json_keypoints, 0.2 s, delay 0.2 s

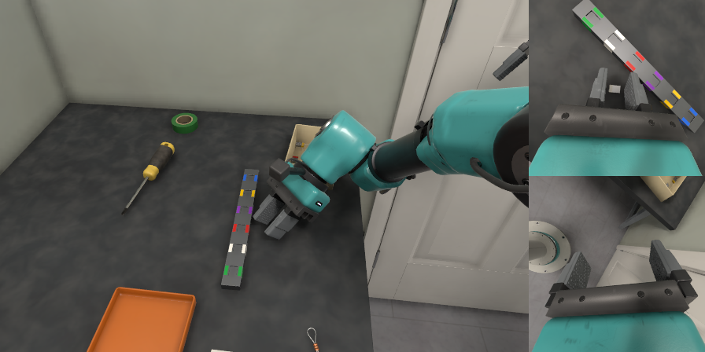R 504 -257 1021, 45 37 -81, 88 -34 33, 94. L 778 68 825, 29 68 -67, 92 -39 0, 30. Camera 513 442 1342, 45 -60 -66, -81 -59 0
{"right": {"points": [449.6, -302.3, 1118.6, 453.7, -238.0, 1002.4, 554.0, -276.7, 1040.4]}, "left": {"points": [742.8, -13.6, 904.9, 800.7, 58.8, 824.7, 755.0, 78.1, 824.5]}}

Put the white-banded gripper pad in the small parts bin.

{"left": {"points": [742.9, -13.5, 904.1, 793.5, 62.0, 823.9, 762.5, 75.1, 823.7]}}
